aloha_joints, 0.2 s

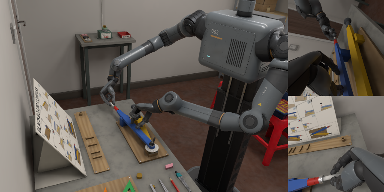R joints -26 58 5 90 107 -44 13, 387 -472 56, 11 79 -60, 84 -40 -38, 0, tips 15 36 123, 24 54 124, 6 45 64, -14 43 56. L joints 28 9 -81 86 -18 -38 11, 418 -224 79, 62 -8 -78, -3 99 -13, 13, tips 17 -26 123, 25 -67 125, 6 -43 75, -13 -40 66. Torso joints 753. Camera 1057 527 791, -59 -64 -49, -76 65 6
[0.481, 0.160, -1.407, 1.510, -0.310, -0.658, 0.191, 0.14, 0.017, -0.026, 0.123, 0.025, -0.067, 0.125, 0.006, -0.043, 0.075, -0.013, -0.040, 0.066, -0.460, 1.012, 0.088, 1.569, 1.868, -0.766, 0.233, 0.00, 0.015, 0.036, 0.123, 0.024, 0.054, 0.124, 0.006, 0.045, 0.064, -0.014, 0.043, 0.056, 0.753]

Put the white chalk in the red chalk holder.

[0.473, 0.163, -1.404, 1.493, -0.313, -0.641, 0.199, 0.24, 0.023, -0.017, 0.125, 0.026, -0.068, 0.125, 0.006, -0.043, 0.075, -0.013, -0.041, 0.067, -0.463, 1.012, 0.078, 1.587, 1.856, -0.750, 0.251, 0.01, 0.024, 0.057, 0.114, 0.022, 0.032, 0.112, 0.006, 0.044, 0.064, -0.013, 0.042, 0.057, 0.753]
